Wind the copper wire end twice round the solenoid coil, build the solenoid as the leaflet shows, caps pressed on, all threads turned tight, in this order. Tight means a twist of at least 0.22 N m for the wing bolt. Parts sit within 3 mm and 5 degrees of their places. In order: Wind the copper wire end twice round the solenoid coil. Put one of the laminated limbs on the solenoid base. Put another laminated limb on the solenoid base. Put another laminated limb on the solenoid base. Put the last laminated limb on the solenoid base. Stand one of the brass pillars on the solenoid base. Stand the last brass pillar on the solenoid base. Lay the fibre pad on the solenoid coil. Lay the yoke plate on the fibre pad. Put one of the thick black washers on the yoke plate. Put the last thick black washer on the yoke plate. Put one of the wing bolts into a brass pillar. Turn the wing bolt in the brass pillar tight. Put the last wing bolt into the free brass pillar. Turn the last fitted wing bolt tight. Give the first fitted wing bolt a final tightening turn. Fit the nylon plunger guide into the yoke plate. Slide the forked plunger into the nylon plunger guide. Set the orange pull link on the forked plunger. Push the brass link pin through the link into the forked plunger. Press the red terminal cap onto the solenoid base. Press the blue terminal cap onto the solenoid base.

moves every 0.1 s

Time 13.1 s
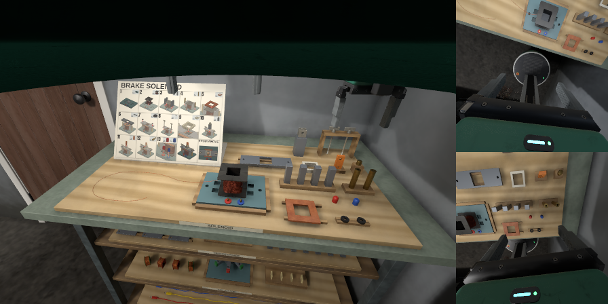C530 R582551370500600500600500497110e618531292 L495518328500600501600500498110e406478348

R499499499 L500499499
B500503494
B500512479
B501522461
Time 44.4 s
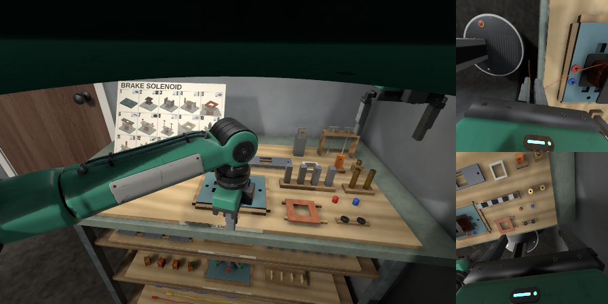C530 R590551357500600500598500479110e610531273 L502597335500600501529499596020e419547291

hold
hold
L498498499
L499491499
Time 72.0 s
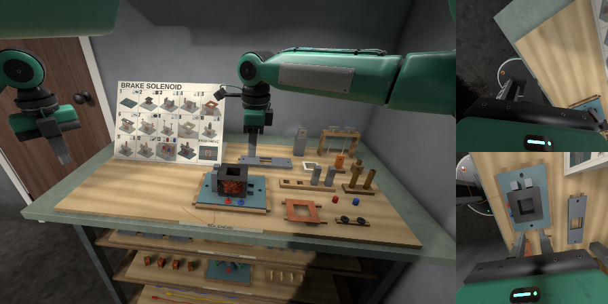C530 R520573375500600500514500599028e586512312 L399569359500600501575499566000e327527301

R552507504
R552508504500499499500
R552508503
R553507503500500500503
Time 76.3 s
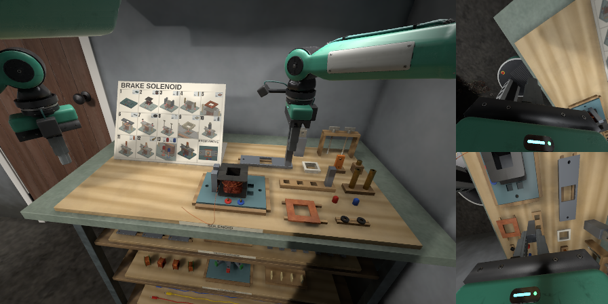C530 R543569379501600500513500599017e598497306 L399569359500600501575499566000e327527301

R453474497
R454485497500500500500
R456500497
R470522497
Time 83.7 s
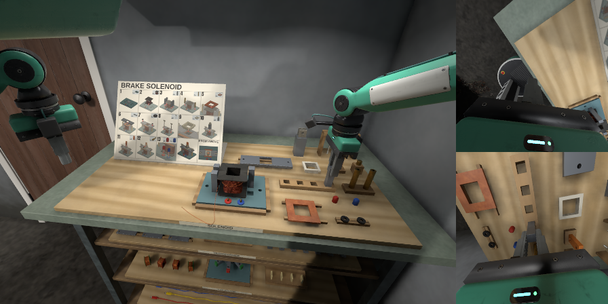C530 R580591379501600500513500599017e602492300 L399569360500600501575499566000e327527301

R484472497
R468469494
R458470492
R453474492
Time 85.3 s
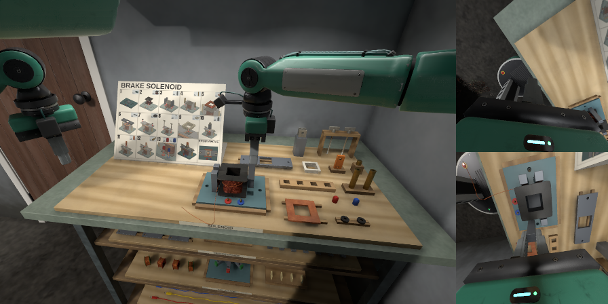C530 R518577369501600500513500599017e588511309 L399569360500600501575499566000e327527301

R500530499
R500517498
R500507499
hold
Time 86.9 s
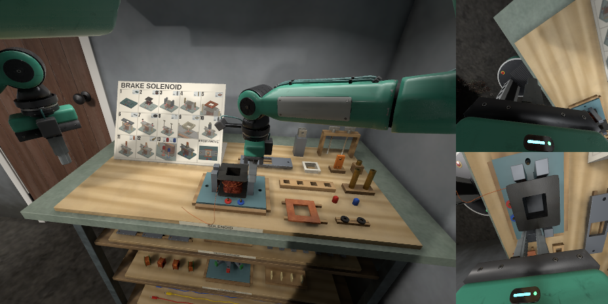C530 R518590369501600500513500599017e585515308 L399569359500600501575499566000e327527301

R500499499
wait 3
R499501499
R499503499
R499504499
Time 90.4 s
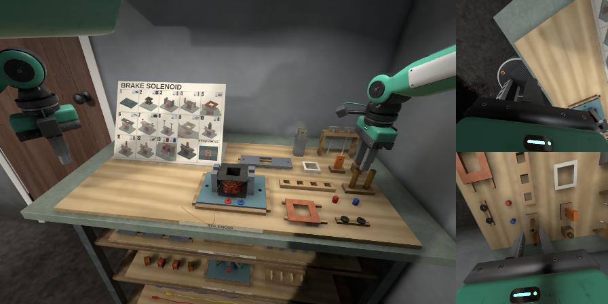C530 R597584376500600500513500599031e607481296 L399569359500600501575499566000e327526301

hold
hold
hold
hold
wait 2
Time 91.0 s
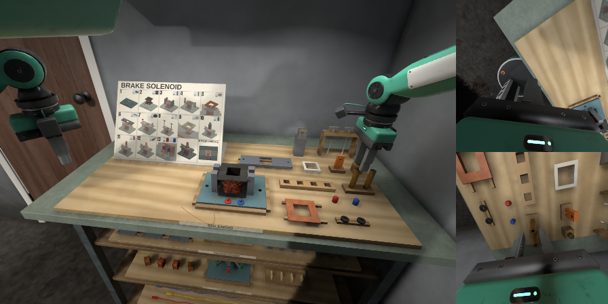C530 R597584376500600501513499599031e607481296 L399569359500600501575499566000e327526301

R498504500
R498510501
R499515501
R499517500
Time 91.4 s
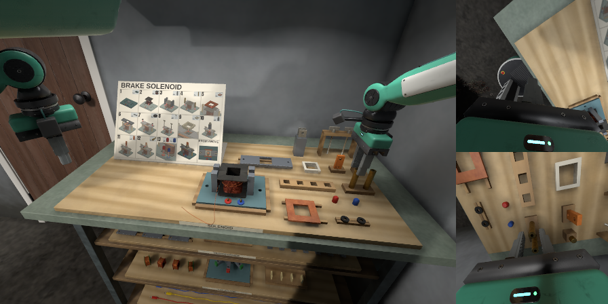C530 R597589377500600500513500599031e606485297 L399569359500600501575499566000e327526301

R499513499
R499508499
R499503499
hold
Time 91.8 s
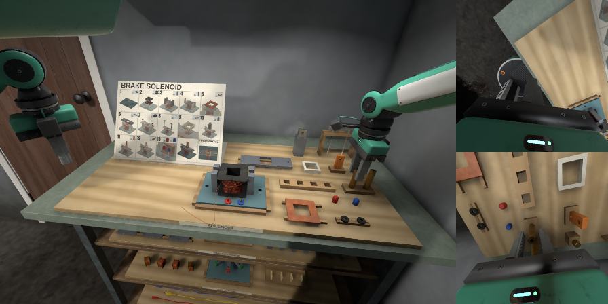C530 R597593377500600500513500599031e604488298 L399569359500600501575499566000e327526301

R499499499
R499499499500500500469
hold
hold
hold
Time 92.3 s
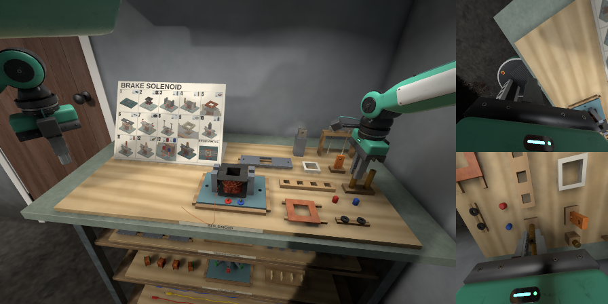C530 R597593377500600500513500599015e604489298 L399569359500600501575499566000e327526301

R499497499
R499489499
R497481499
R482478499
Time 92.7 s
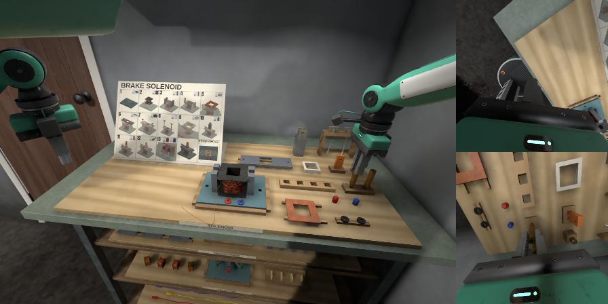C530 R596588377500600500513500599015e605486297 L399569360500600501575499566000e327526301

R465479499
R454482500
R450485500
R449488500
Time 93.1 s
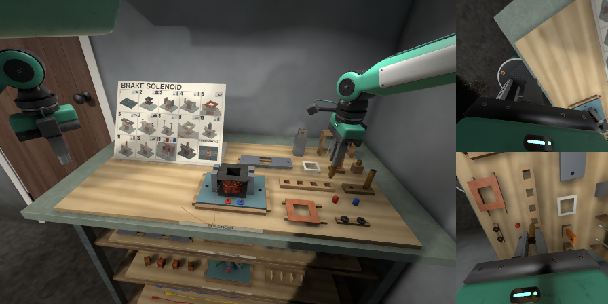C530 R575581377500600500513500599015e606485298 L399569359500600501575499566000e327526301

R449488500
R449488500
R449488500
R450488500
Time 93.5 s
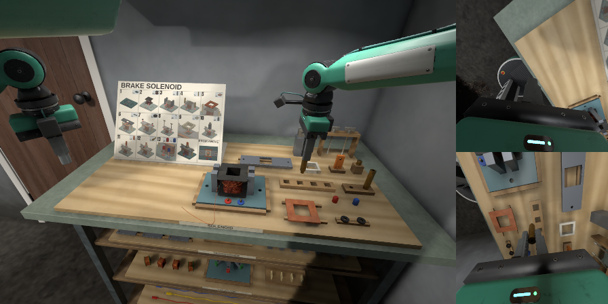C530 R556577377500600500513500599015e602493302 L399569359500600501575499566000e327526301

R449488500
R449488500
R450488500
R450488499
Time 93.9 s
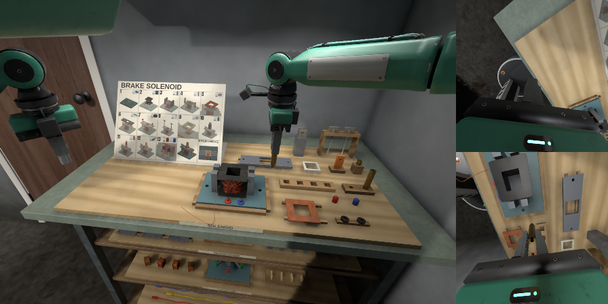C530 R531572378500600500513500599015e594503308 L399569359500600501575499566000e327526301

R449488499
R449488500
R450488500
R450488500
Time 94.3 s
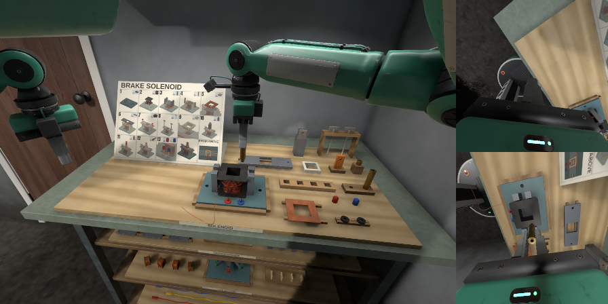C530 R508567378500600500513500599015e582514318 L399569359500600501575499566000e327526301

R450489500
R450495500
R454504500
R466521499
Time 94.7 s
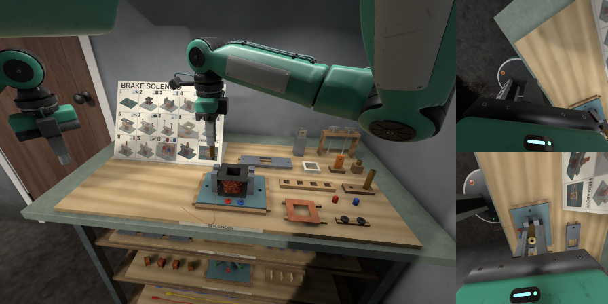C530 R487567378500600500513500599015e566523328 L399569360500600501575499566000e327526301

R481537499
R492543498
R499540498
R501529499
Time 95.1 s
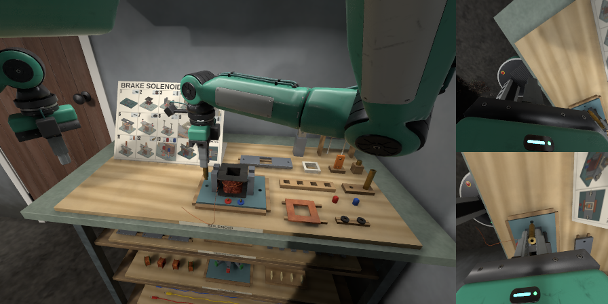C530 R484585378500600500513500599015e561528325 L399569359500600501575499566000e327526301

R501516499
R501506499
hold
hold
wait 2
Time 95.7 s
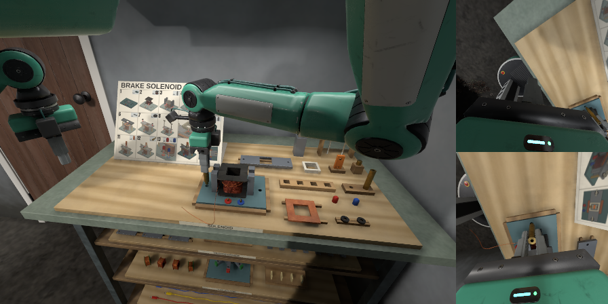C530 R484588378500600500513500599015e560529324 L399569359500600501575499566000e327526301

R501499499
hold
R501499499
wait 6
R500502498
R499504498
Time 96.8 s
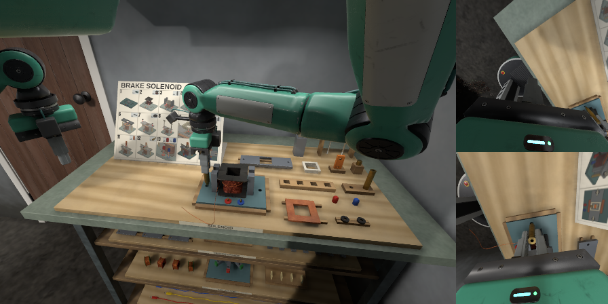C530 R484589378500600500513500599015e560529324 L399569359500600501575499566000e327526301

R499505498
R500504499
R500502499
hold
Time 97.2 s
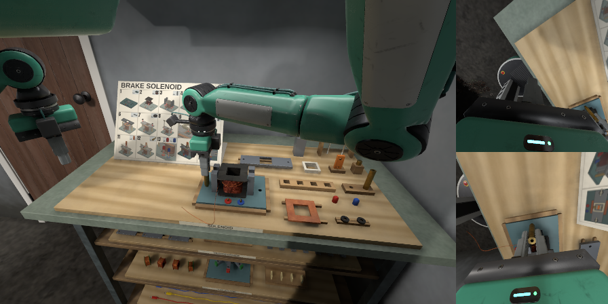C530 R484591378500600500513500599015e560529324 L399569359500600501575499566000e327526301

hold
R500503499
R500506499
R500504499
R500501499501500500511
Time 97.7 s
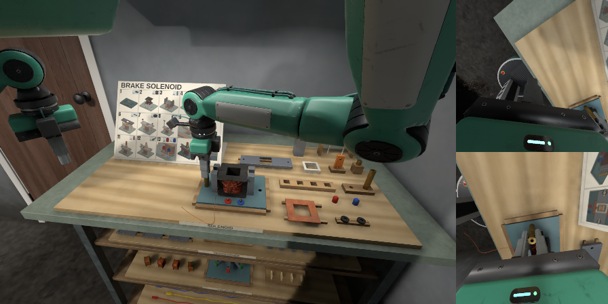C530 R484593378500600500513500599015e559530323 L399569359500600501575499566000e327526301

hold
hold
hold
R501497499
R501489499
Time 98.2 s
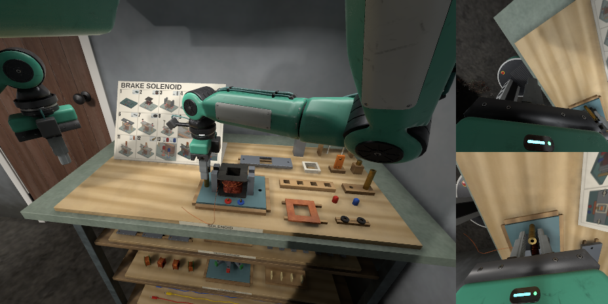C530 R484593377500600501513499599026e560530323 L399569359500600501575499566000e327526301

R501479499
R503466499
R509458499
R524465499
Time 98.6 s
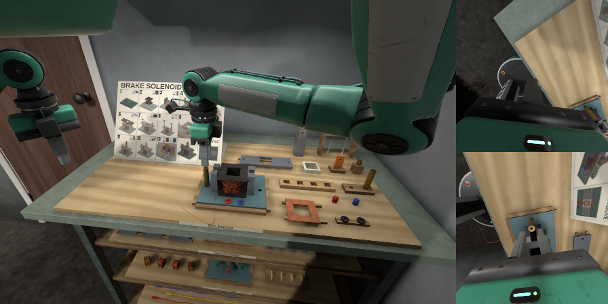C530 R486579378500600501513499599026e563526325 L399569359500600501575499566000e327526301

R540478498
R549491496
R551498497
R552501498
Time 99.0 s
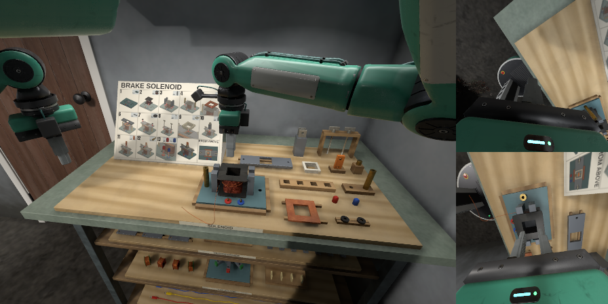C530 R506573377500600501513499599026e579517319 L399569359500600501575499566000e327526301

R552502497499500500503
R551502497
R551502498500500499500
R551502497
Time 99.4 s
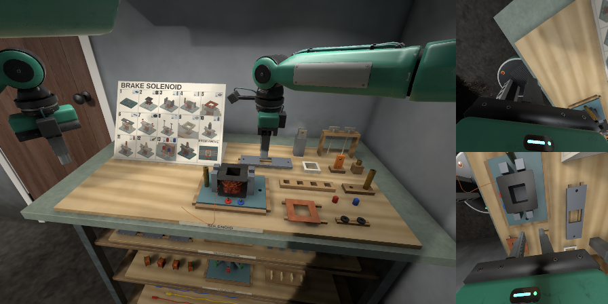C530 R529574377500600500513500599029e592505310 L399569359500600501575499566000e327526301

R552502497
R551502497
R551501498
R551501497
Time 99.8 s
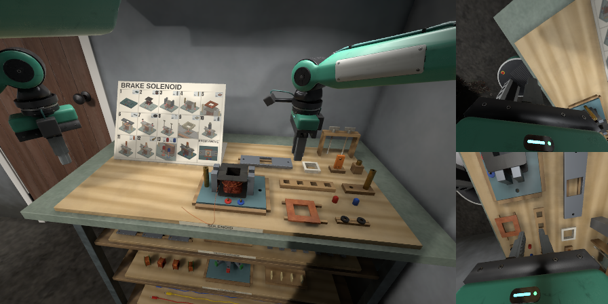C530 R552576376500600500513500599029e602492303 L399569359500600501575499566000e327526301

R551501498
R551502498
R551502497
R550501497
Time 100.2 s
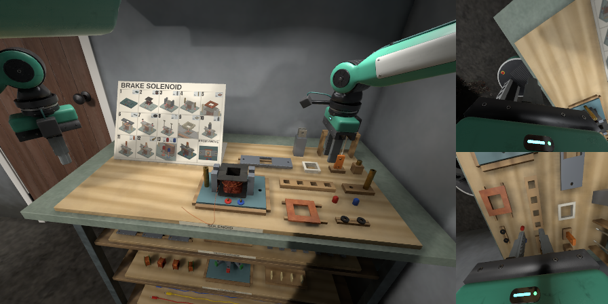C530 R572577376500600500513500599029e607481298 L399569359500600501575499566000e327526301

R550501498500500500503
R551501497
R549502497
R542507497
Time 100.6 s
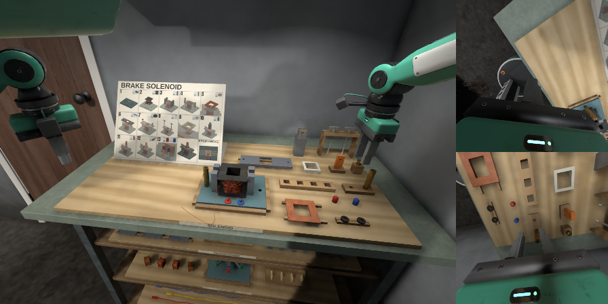C530 R598578375500600500513500599032e609475296 L399569359500600501575499566000e327526301

R534512498
R518513498
R504511499
R498506499
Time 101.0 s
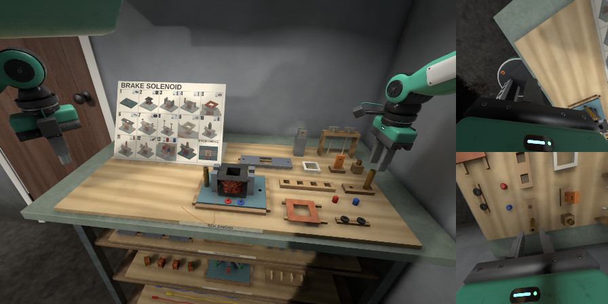C530 R607584375500600500513500599032e608478296 L399569359500600501575499566000e327526301

hold
hold
hold
hold
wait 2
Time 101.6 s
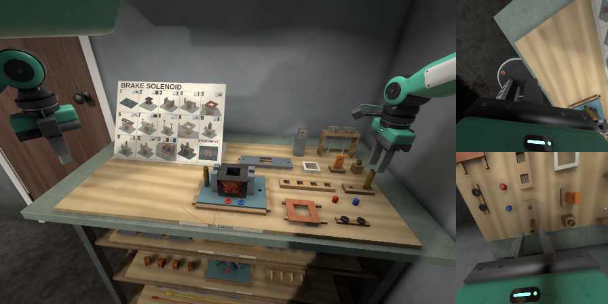C530 R607584375500600500513500599032e608479296 L399569359500600501575499566000e327526301

hold
R498498499
hold
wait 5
R499504500
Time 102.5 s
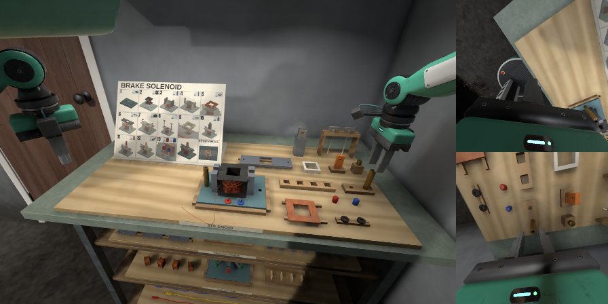C530 R607584375500600500513500599032e608478296 L399569359500600501575499566000e327526301

R500510502
R500515501
R499516500
R499513499
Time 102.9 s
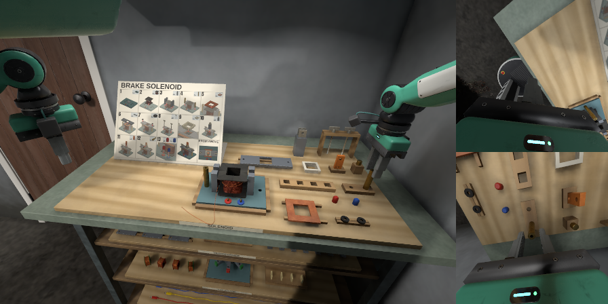C530 R607590376500600500513500599032e606484298 L399569359500600501575499566000e327526301

R499509499
hold
R498500499
R499498499501500500468
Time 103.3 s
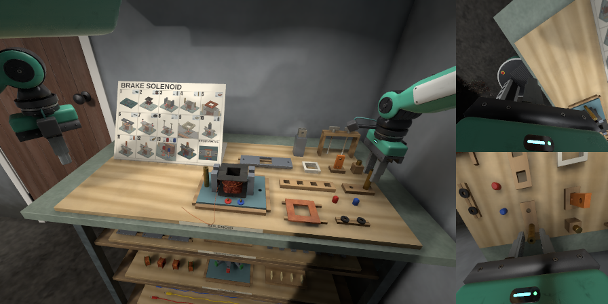C530 R607593376500600500513500599032e605486298 L399569359500600501575499566000e327526301

hold
hold
hold
R499497499
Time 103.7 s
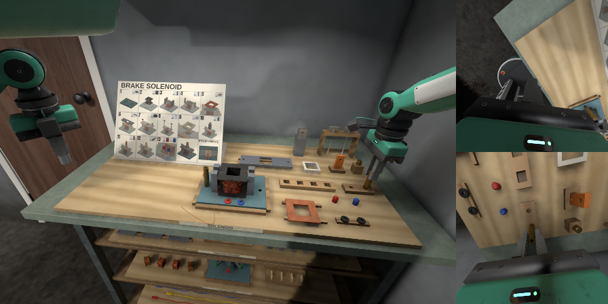C530 R607593376500600501513499599015e605486298 L399569359500600501575499566000e327526301

R499489499
R496481499
R480480498
R463483497
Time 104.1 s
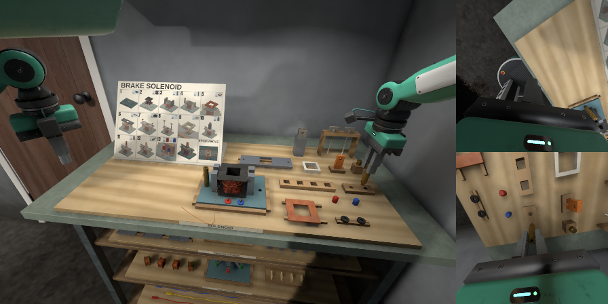C530 R601586376500600501513499599015e607481297 L399569359500600501575499566000e327526301

R453487497
R449491497
R447493497
R447493498
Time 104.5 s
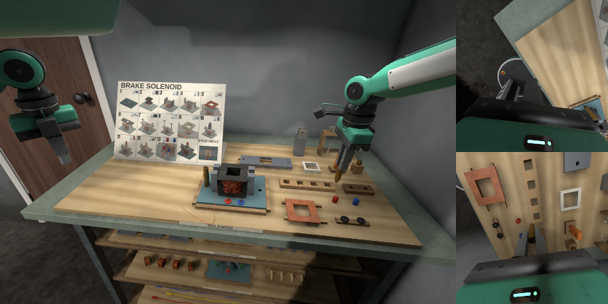C530 R579583375500600501513499599015e607482297 L399569359500600501575499566000e327526301

R447493498
R447493497
R448493497
R448493497
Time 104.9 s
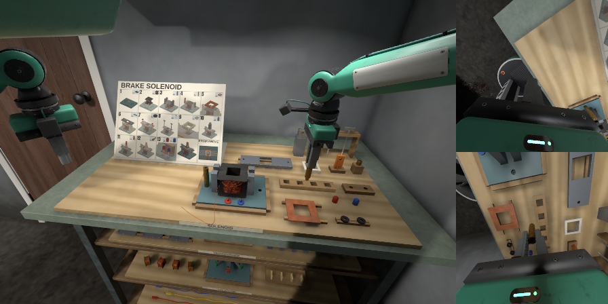C530 R556581374500600501513499599015e603490300 L399569359500600501575499566000e327526301

R448493498
R448493498
R448494497
R450496497
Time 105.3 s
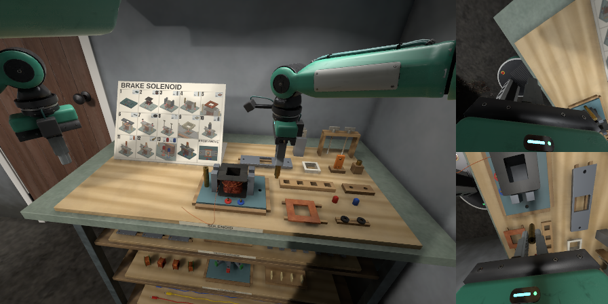C530 R533578373500600501513499599015e596502305 L399569359500600501575499566000e327526301

R462510498
R477524498
R490524498
R498516498
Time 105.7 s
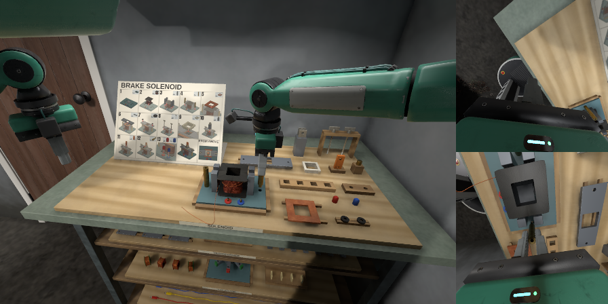C530 R525586372500600501513499599015e589511308 L399569360500600501575499566000e327526301

R500506499
R500501499
hold
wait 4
R500501499
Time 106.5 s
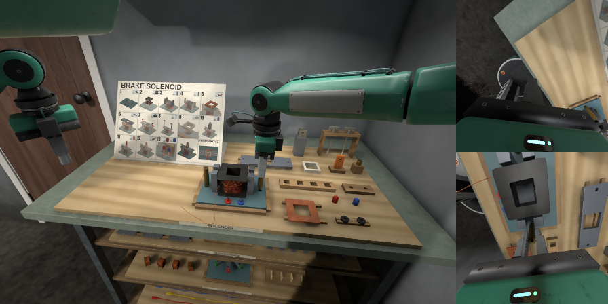C530 R525588372500600501513499599015e588512307 L399569359500600501575499566000e327526301

R501503500
R500505500
R499504499
R499502498
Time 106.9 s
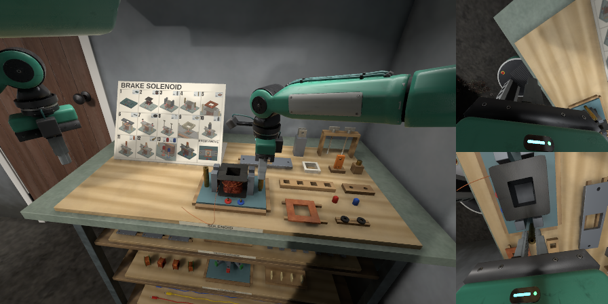C530 R525590373500600501513499599015e588512307 L399569359500600501575499566000e327526301

hold
hold
R500499499
R500497499
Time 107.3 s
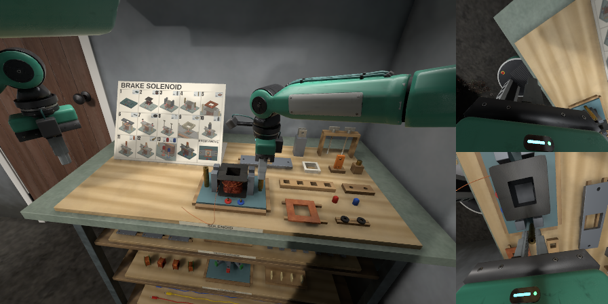C530 R525590372500600501513499599015e588512307 L399569359500600501575499566000e327527301

hold
R500498498
R499500498
R499503499
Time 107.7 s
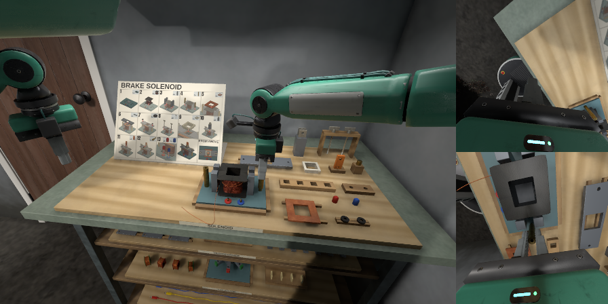C530 R525590372500600501513499599015e588512307 L399569359500600501575499566000e327526301

hold
R500500499
hold
hold
R500502498
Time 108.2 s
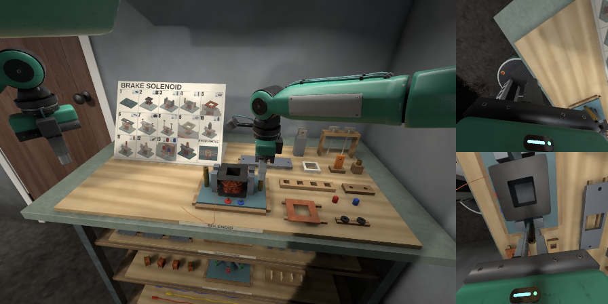C530 R525591372500600501513499599015e588512307 L399569359500600501575499566000e327526301

R500506499
R499505499
R499501499500500500511
hold
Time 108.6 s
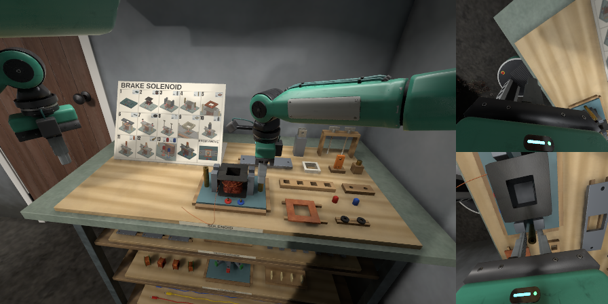C530 R525593372500600501513499599026e587513307 L399569359500600501575499566000e327526301

hold
hold
R500497499
R500491499
R500482499500500499503
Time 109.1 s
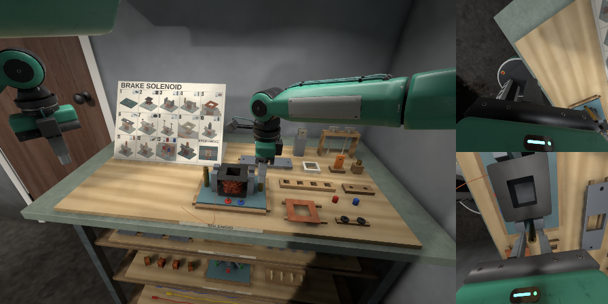C530 R525591372500600501513499599026e588512307 L399569359500600501575499566000e327526301

R502469497
R506463494500500500523
R518477485
R529497476500500500521
